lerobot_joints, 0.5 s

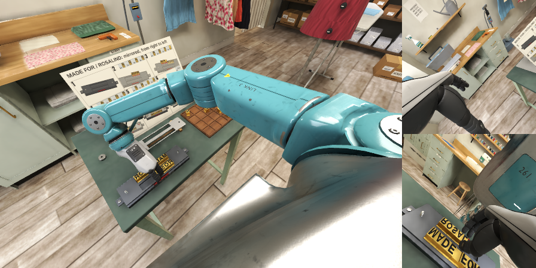R joints 87 8 -102 73 117 -97 -122, 380 -55 47, -2 -5 -100, -99 -13 3, 16, tips 15 30 124, 24 61 126, 7 62 126. L joints 104 56 -51 94 75 -105 30, 504 353 420, 0 0 -100, -100 0 0, 96, tips 15 12 123, 21 -106 124, 4 -106 125. Torso joints 330. Base. Head -38 52. Camera 120 -46 519, 49 -38 -79, -61 -79 0
{"right_j1.pos": 86.9, "right_j2.pos": 7.6, "right_j3.pos": -102.3, "right_j4.pos": 73.3, "right_j5.pos": 116.5, "right_j6.pos": -97.4, "right_j7.pos": -121.7, "right_grip.pos": 17, "right_thumb_x.pos": 14.8, "right_thumb_y.pos": 30.1, "right_thumb_z.pos": 123.9, "right_index_x.pos": 24.3, "right_index_y.pos": 61.4, "right_index_z.pos": 126.1, "right_middle_x.pos": 6.5, "right_middle_y.pos": 61.8, "right_middle_z.pos": 125.7, "left_j1.pos": 104.1, "left_j2.pos": 56.3, "left_j3.pos": -50.6, "left_j4.pos": 93.9, "left_j5.pos": 74.9, "left_j6.pos": -105.1, "left_j7.pos": 30.1, "left_grip.pos": 100, "left_thumb_x.pos": 15.2, "left_thumb_y.pos": 12.0, "left_thumb_z.pos": 123.1, "left_index_x.pos": 21.2, "left_index_y.pos": -105.7, "left_index_z.pos": 124.2, "left_middle_x.pos": 4.1, "left_middle_y.pos": -106.2, "left_middle_z.pos": 125.3, "t1.pos": 330.4, "forward.pos": 0.0, "left.pos": 0.0, "turn_left.pos": 0.0, "pan.pos": -37.8, "tilt.pos": 51.9}

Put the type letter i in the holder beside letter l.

{"right_j1.pos": 89.3, "right_j2.pos": 25.8, "right_j3.pos": -100.5, "right_j4.pos": 83.1, "right_j5.pos": 122.5, "right_j6.pos": -86.9, "right_j7.pos": -105.5, "right_grip.pos": 27, "right_thumb_x.pos": 14.8, "right_thumb_y.pos": 26.6, "right_thumb_z.pos": 124.2, "right_index_x.pos": 23.4, "right_index_y.pos": 67.9, "right_index_z.pos": 125.2, "right_middle_x.pos": 6.6, "right_middle_y.pos": 67.2, "right_middle_z.pos": 124.7, "left_j1.pos": 104.3, "left_j2.pos": 56.3, "left_j3.pos": -50.6, "left_j4.pos": 93.8, "left_j5.pos": 74.9, "left_j6.pos": -105.2, "left_j7.pos": 30.0, "left_grip.pos": 100, "left_thumb_x.pos": 15.2, "left_thumb_y.pos": 12.0, "left_thumb_z.pos": 123.1, "left_index_x.pos": 21.2, "left_index_y.pos": -105.7, "left_index_z.pos": 124.2, "left_middle_x.pos": 4.1, "left_middle_y.pos": -106.2, "left_middle_z.pos": 125.3, "t1.pos": 329.7, "forward.pos": 0.0, "left.pos": 0.0, "turn_left.pos": 0.0, "pan.pos": -37.7, "tilt.pos": 51.9}
